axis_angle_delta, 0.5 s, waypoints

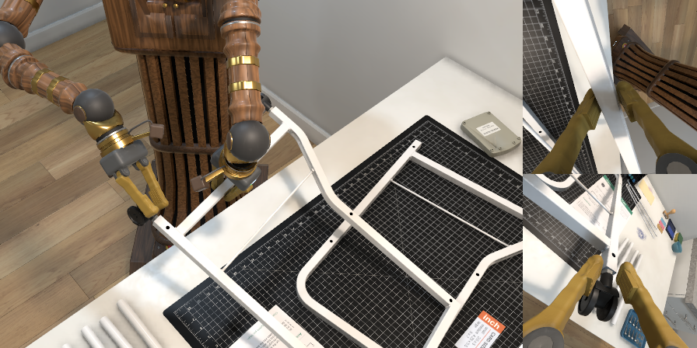R 643 33 1004, 57 55 -61, 82 -33 47, 19. L 558 155 960, -25 -25 -94, -53 -77 35, 18. Camera 1299 251 1878, -65 -2 -76, -5 100 1

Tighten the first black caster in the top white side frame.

right position: -0.2 0.6 -0.4; rotation: -0.52 -0.77 0.37 14.7; gripper: 1.3
left position: 0.0 0.0 0.2; rotation: -0.23 -0.13 -0.96 0.3; gripper: 0.0
